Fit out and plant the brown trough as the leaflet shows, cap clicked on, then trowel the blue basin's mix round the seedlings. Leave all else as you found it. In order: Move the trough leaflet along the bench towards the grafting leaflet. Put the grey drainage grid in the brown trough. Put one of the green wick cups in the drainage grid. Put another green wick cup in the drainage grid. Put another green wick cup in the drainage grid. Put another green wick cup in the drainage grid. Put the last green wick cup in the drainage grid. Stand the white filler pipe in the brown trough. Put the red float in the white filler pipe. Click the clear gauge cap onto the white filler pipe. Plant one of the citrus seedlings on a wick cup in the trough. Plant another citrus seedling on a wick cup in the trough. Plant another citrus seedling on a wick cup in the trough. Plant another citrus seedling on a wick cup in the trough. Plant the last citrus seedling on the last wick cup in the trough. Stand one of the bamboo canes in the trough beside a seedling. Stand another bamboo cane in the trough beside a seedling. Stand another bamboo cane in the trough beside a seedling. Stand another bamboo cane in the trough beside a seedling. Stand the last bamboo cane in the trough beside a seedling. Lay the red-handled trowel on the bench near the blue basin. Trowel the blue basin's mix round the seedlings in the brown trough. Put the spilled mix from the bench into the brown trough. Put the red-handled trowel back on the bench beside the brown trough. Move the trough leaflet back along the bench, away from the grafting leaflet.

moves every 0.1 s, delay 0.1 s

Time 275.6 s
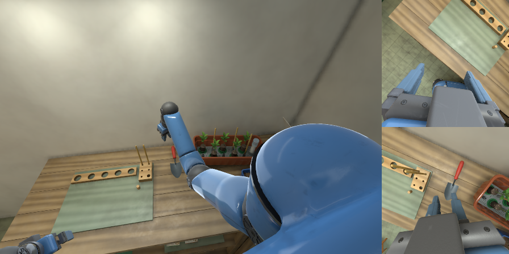C543 R461664409482597519572500569028e505631329 L385660284474591533579500562094e442654215

R450507494500487501500
R451511495500487500500
R456514496500489500500
R474509498500494501500
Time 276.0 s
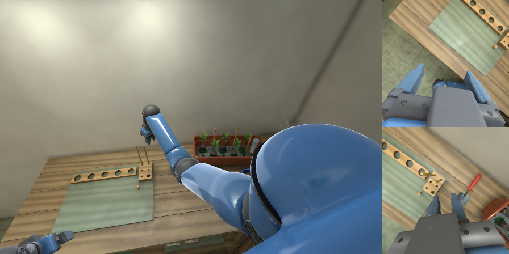C543 R439668407479597514557500582028e494623332 L385660284474591533579500562094e442654215

R492503499
hold
R502499500
hold
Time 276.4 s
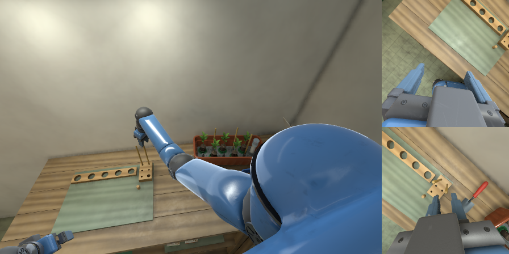C543 R432671406478597513553501585028e491620333 L385660284474591533579500562094e442654215

hold
R498511502501500500500
R495522504501499499500
R495523504
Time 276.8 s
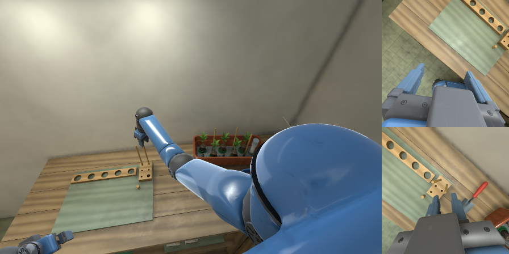C543 R432673406478596514553500585028e491620333 L385660284474591533579500562094e442654215

R495519504
R496519503
R496517502
R498509501
